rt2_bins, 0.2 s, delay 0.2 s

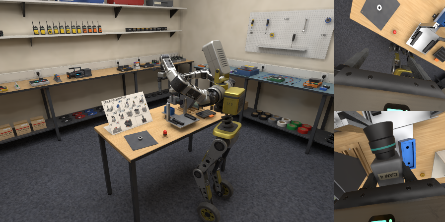R 536 -129 175, 0 0 -100, 26 96 0, 58. L 351 300 437, 0 0 -100, 0 -100 0, 110. Base. Camera -478 1480 874, 52 -76 -39, -82 -57 -1

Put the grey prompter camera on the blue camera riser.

0 127 147 127 128 128 128 144 128 128 128 128 128 128 0 128 128 128
